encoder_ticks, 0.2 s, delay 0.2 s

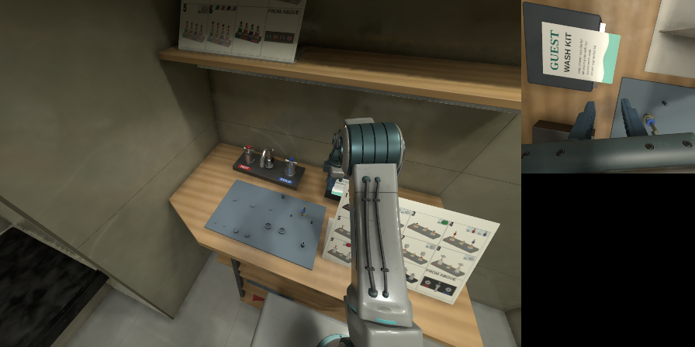R joints -19 48 -15 81 15 52 78, 655 106 127, 0 0 -100, -98 -20 0, 36. Torso joints 610. Base. Head 20 45. Camera 0 178 774, 67 24 -70, 34 -94 0
1827,2599,1875,2969,2214,2645,2941,36,610,0,0,2048,2277,2558

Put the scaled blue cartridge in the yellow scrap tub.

1723,2542,1878,3124,2221,2547,3013,36,610,0,0,2048,2277,2558
